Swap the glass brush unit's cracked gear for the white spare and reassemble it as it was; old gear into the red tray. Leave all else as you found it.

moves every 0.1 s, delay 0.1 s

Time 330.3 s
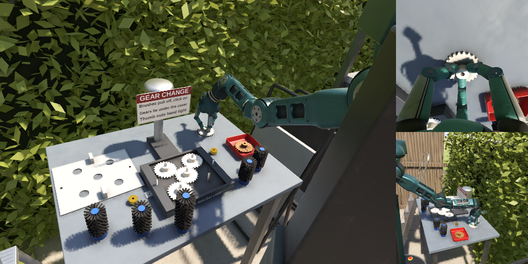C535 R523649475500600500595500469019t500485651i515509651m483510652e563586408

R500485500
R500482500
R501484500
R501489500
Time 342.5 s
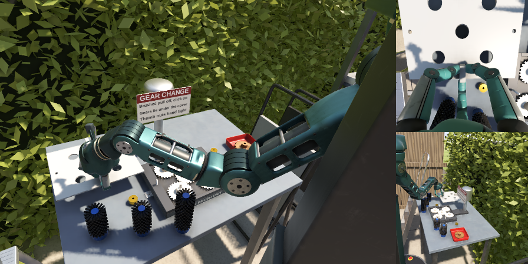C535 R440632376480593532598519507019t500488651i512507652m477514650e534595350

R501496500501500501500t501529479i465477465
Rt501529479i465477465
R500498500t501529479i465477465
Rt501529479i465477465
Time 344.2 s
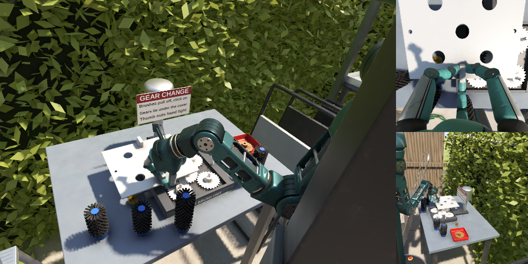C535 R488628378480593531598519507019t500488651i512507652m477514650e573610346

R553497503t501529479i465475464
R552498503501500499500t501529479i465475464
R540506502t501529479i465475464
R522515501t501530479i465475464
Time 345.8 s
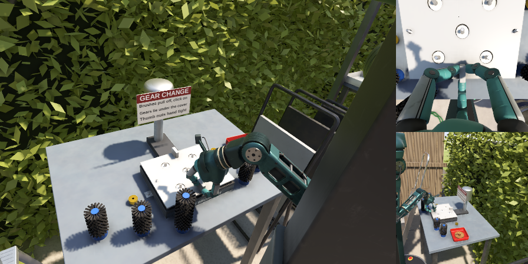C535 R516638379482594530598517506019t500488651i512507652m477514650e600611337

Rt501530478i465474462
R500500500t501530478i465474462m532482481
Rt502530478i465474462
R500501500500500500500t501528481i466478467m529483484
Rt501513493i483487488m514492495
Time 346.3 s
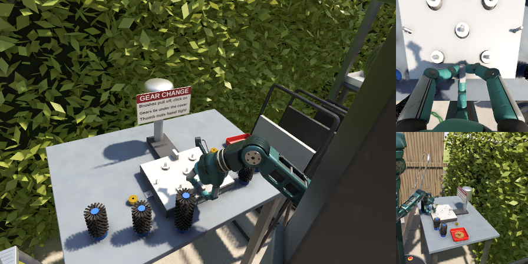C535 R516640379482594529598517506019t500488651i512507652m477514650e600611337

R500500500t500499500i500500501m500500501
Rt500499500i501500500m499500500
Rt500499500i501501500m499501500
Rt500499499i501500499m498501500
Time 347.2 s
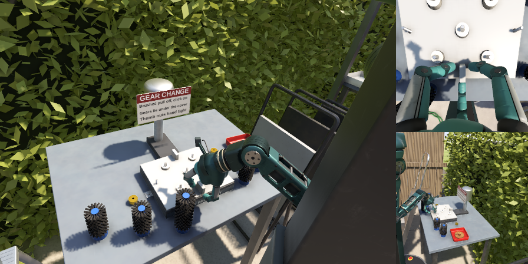C535 R516640379482594530598517506046t500472652i524514652m466520652e600611337

Rm498501500
Rm501499500
R500497500m503498500
R500494500m503498500
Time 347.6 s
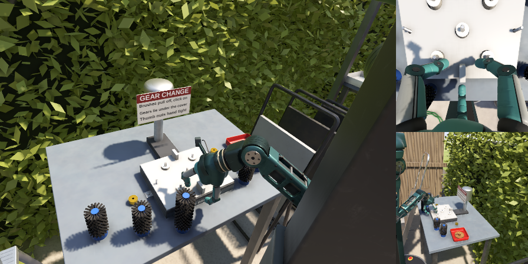C535 R516640379482594530598517506066t500461652i533519653m459524652e600611337

R500495501m504498500
Rm504498500
R500499500m504497500
hold
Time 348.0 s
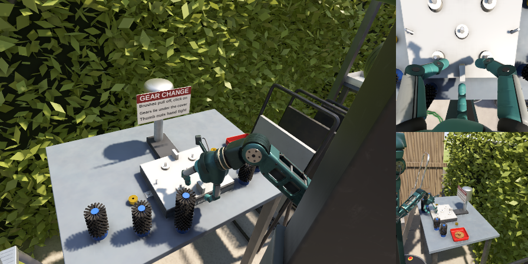C535 R516638379482594530598517506064t500461652i533519653m463521652e600611337

hold
hold
R500499500
R500494500e500494500
R500485500e500485500
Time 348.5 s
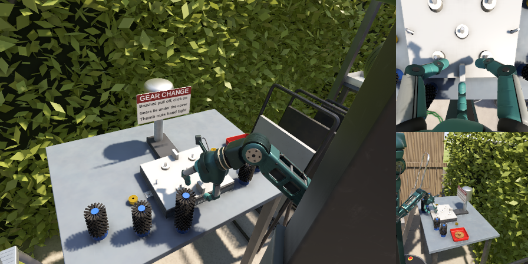C535 R516638379482594530598517506061t500461652i533519653m466520652e600611337

R500478500e500479500
R500475500e499478501
R500475500e499479501
R500479500e500479500
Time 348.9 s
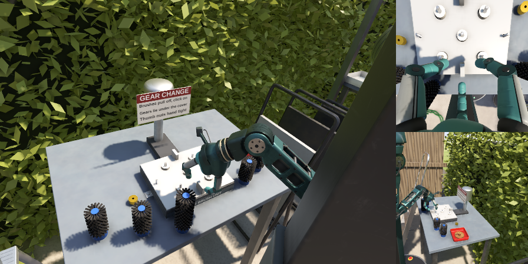C535 R516629379481594530598518506061t500461652i533519653m466520652e599603337

R500486500e503480499
hold
hold
hold
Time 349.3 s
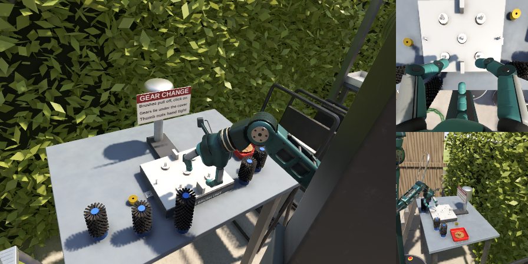C535 R516623379482594530598517506061t500461652i533519653m466520652e600596337

hold
hold
R490502499499496499500
R480505497497491498500
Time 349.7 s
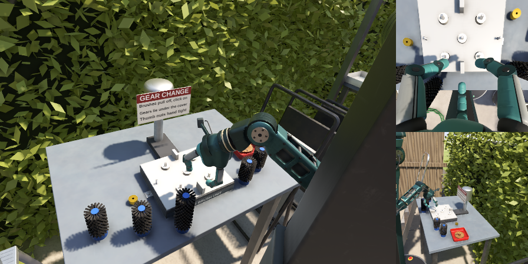C535 R515623379482594529598517506061t500461652i533519653m466520652e600596337

R476507497496490497500
R478506497496490497500
R479506497497490497500
R480506496497491497500
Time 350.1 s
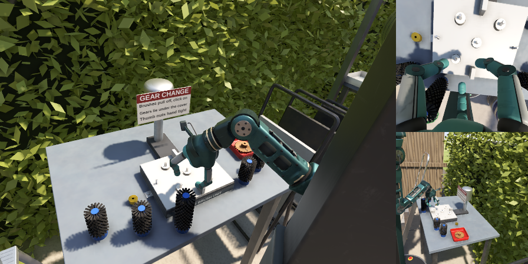C535 R506626377482596522597514520061t500461652i533519653m466520652e590597341

R480505496497491497500
R480505497497491497500
R479506497497491497500
R478507497497490497500
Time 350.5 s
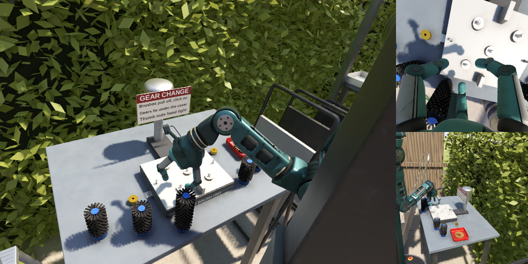C535 R497629376484597516594511532061t500461652i533519653m466520652e581597346

R471509495496487496500
R463511494496484494500
R458511494496482493500
R458512494496482493500
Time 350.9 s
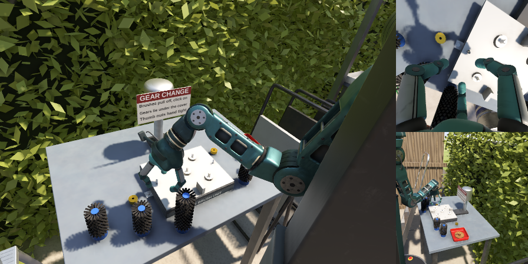C535 R484633374489599507586506550061t500461652i533519653m466520652e567594352

R459513493496482493500
R461514493497483493500
R472519495498488495500
R485524497499493497500
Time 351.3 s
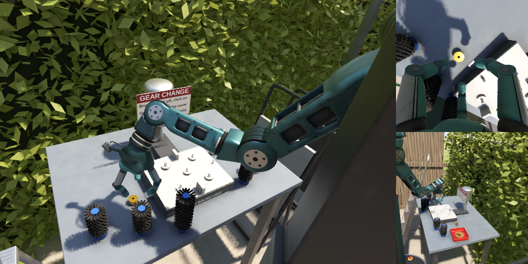C535 R466638371498600501571500570061t500461652i533519653m466520652e544583359

R496518498
hold
hold
hold
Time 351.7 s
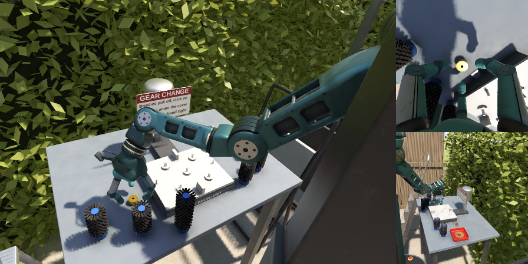C535 R464644371500600500568500573061t500461652i533519653m466520652e538579361

R500507500t500503500i497498500m502499500
R500514500t500505500i495497500m504498500
R500517500t500505500m504498500
R500515500t500505500i495497500m504498500
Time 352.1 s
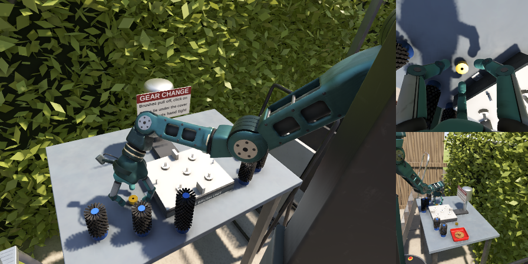C535 R464648371500600500568500573055t500465652i530517653m468518652e537578361

R500508500t500505500i495497500m504498500
Rt500505500i495497500m504498500
R500500500t500505500i495497500m504498500
Rt500505500i495497500m504498500
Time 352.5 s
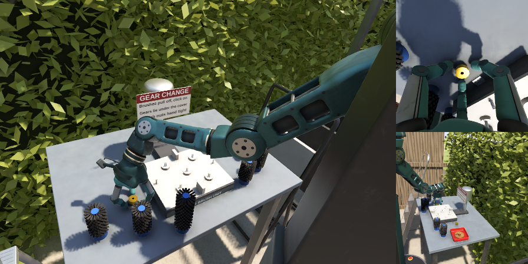C535 R464651371500600500568500573043t500471652i525514653m472516652e537578361

Rt500505500i495497500m504498500
Rt500505500i495497500m504498500
Rt500505500i495497500m504498500
Rt500505500i495497500m504498500
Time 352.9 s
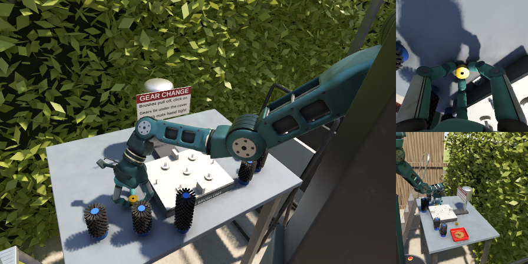C535 R464651371500600500568500573031t500478652i519511653m477513652e537578361

Rt500501500i499499499m504498500
Rt500499500m504498500
Rm504498500
R500499500m504498500
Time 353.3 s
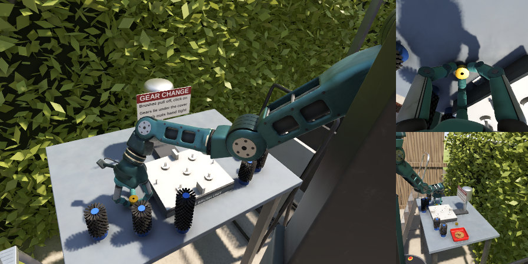C535 R464651371500600500568500573026t500478653i518510653m481511652e537578361

R500492500t500501500m501500500
R500485500t500507497i492495496m507496496
R500482500t500513495i486492493m514492493
R501484500t500511495i486492493m513492493
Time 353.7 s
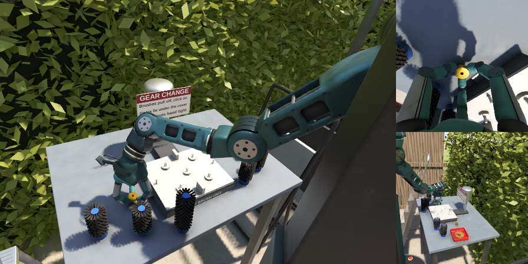C535 R464647371500600500568500573024t500479652i517510652m483510652e537578361

R500490500t500512495i485491492m514492492
Rt500513494i483490491m516491491
R500499500t500514493i481489489m517490490
hold
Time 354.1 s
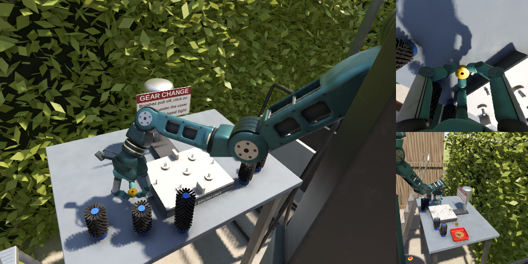C535 R464644371500600500568500573022t500481652i517510652m484509652e538579361

hold
R504497503500496500500
R507494506500491500500
R510492508500487500500
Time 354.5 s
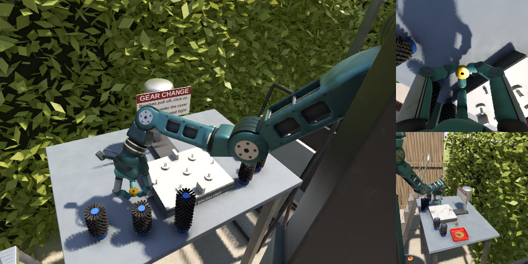C535 R465643371500600500565500576022t500481652i517510652m484509651e538579361

R513490509499484500500
R515489510499482500500
R515489511500482500500
R514489510500482500500
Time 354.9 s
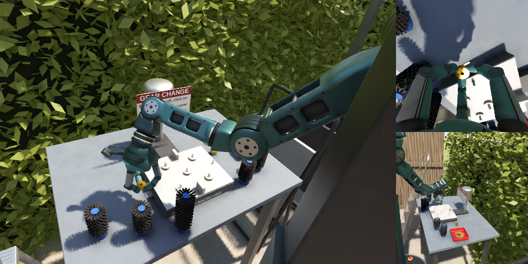C535 R471639375499600500546501589022t500481652i517510652m484509651e540579364

R515489511500483499500
R515489511500483499500
R514490510500483499500t500513494i480489489m517491491
R513495509500484500500i480489489m517492491
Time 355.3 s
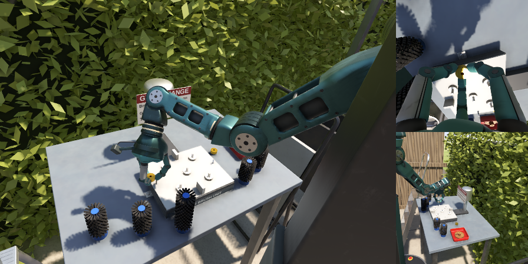C535 R477634380500600500521500598022t500481652i517510652m484509651e540579367

R511500508500487500500i480490489m517492491
R507507505500492499500i480490489m517492491
R502511501i480490489m517492491
R500512500i480490489m517492491
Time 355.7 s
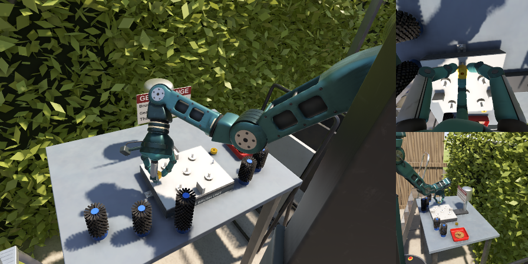C535 R481635382500600500505500600022t500481652i517510652m484509651e540578368

R499509500i480490489m517492491
R500504500i480490489m517492491
Ri480490489m518492491
Ri480490489m518492491
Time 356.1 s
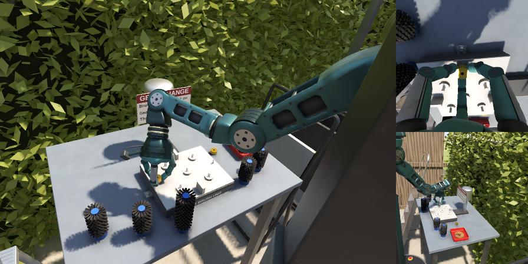C535 R481638382500600500505500600022t500481652i517510652m484509652e540578369

Ri480490489m518492491
R500501500i480490489m518492491
R500504500i480490489m518492491
R500506500500501500500i480490489m518493491
R500505500500508500500i480490489m518493491
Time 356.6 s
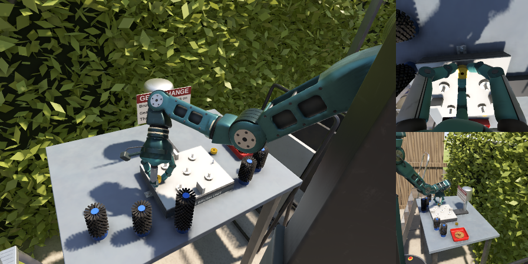C535 R481640382500600500506500600022t500481652i517510652m484509652e540578369

R501504500500514500500i480490489m518493491
R501502500500515500500i480490489m518493491
R501502500500512500500i480490489m518493491
R501502500500511500500i480490489m518493491
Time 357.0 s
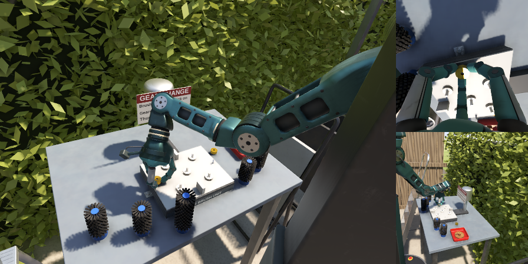C535 R481641382500600500523500597022t500481652i517510652m484509652e542580368

R501502500500511500500i479490489m518493491
R501502500500514500500i479490489m518493491
R501502500500516500500i479490489m518493491
R501502500500512500500i479490489m518493491
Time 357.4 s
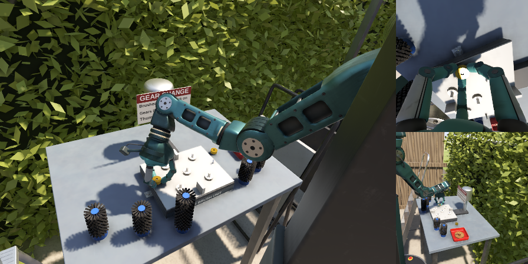C535 R481641382500600500540501591022t500481652i517510652m484509652e545582366

Ri480490489m518493491
Ri479490489m518493491
Ri479490488m518494491
R501501500t500510496i484493492m514495494
R500499500t500503499i494497498m505498498
R500497500t500499500i501500500m499500500
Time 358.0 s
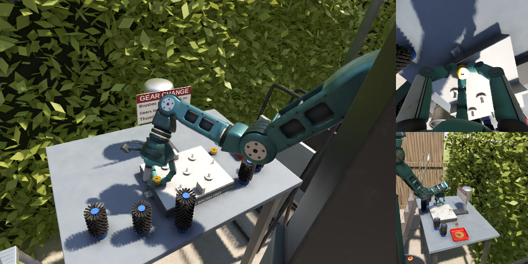C535 R481641382500600499547501588022t500481652i517510652m484509652e547583366

Rt500499500
R499498502t500499499i501501499m499501499
R493499512t500498499i501501499m499501499
R487499517t500497500i503502500m497502500
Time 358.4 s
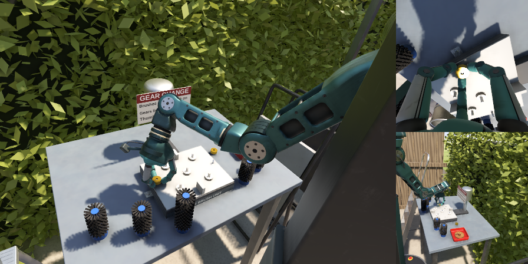C535 R481640382500600499547501588026t500478652i519511652m482511652e547583366

R489499494t500498499
R500500468m499500499
R521501478500500500500
R532501506t500501501m507496498
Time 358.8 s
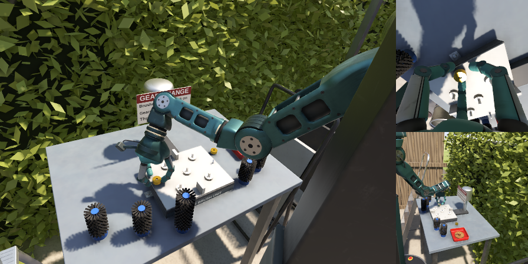C535 R478640381500600499547500588037t500475651i521512652m473516653e545582365

R509501525t500501501m502499500
R477501522i495497498
R472499495t500500499i498499499
R492501470t500505498
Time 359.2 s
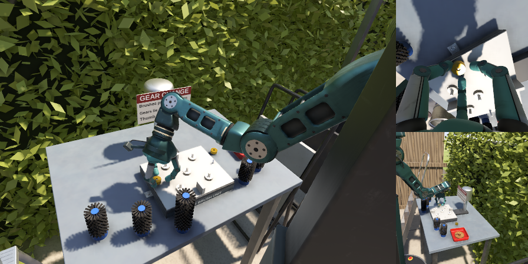C535 R481640385500600500547501588037t500471654i522513652m479512652e545581368

R519502478t500501500i501500501m502499500
R532500507
R510500525t500499500
R478501523i496498498
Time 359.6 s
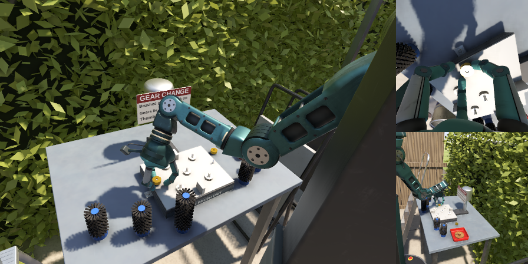C535 R484640381500600500547500588038t500475652i526515654m478513652e550585364

R472500495
R490501470t500505499
R519501479m501500499
R532499506m505497498
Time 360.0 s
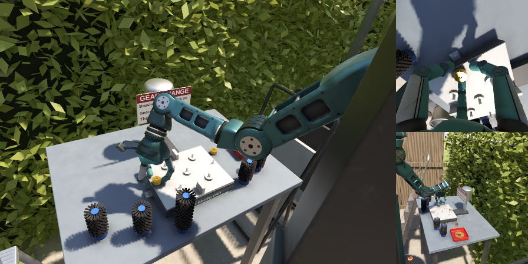C535 R478640381501600500547500588039t500474652i522513652m474515654e545582365

R510499525m501499499
R478501523i496498499
R472500495
R490501470
